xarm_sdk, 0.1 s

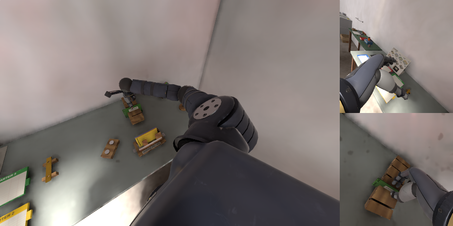R 596 -355 915, -17 9 -98, 87 -45 -19, 17, tips 15 30 124, 24 63 125, 6 62 125, -10 40 66, -21 39 59. L 360 400 1288, 66 -62 -43, -73 -66 -17, 96, tips 15 12 123, 21 -106 124, 4 -106 125, -13 -107 122, -28 -104 102. Base. Head -57 52. Camera 91 -63 1491, 34 -52 -78, -84 -54 0
right.set_servo_cartesian([595.5, -355.0, 915.3, -169.1, -0.1, 62.5])
right.set_gripper_position(149)
right.move_thumb(15.0, 30.4, 124.4)
right.move_index(23.6, 62.8, 125.4)
right.move_middle(6.4, 61.7, 125.4)
right.move_ring(-9.8, 39.9, 65.9)
right.move_little(-21.1, 39.3, 59.4)
left.set_servo_cartesian([359.9, 399.6, 1288.4, -158.1, -62.6, -67.8])
left.set_gripper_position(850)
left.move_thumb(15.0, 12.0, 123.1)
left.move_index(21.1, -105.6, 124.2)
left.move_middle(4.0, -106.2, 125.3)
left.move_ring(-12.6, -106.9, 121.5)
left.move_little(-28.2, -104.4, 102.2)
base.move(0.0, 0.0, 0.0)
head.move(-57.2, 51.7)

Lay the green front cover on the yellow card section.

right.set_servo_cartesian([595.1, -354.2, 909.5, -168.7, 0.1, 62.7])
right.set_gripper_position(76)
right.move_thumb(15.0, 34.4, 124.4)
right.move_index(23.6, 57.6, 125.5)
right.move_middle(6.4, 56.6, 125.3)
right.move_ring(-9.9, 39.8, 65.9)
right.move_little(-21.5, 39.4, 58.9)
left.set_servo_cartesian([359.9, 399.7, 1288.4, -158.0, -62.6, -67.8])
head.move(-57.1, 51.6)
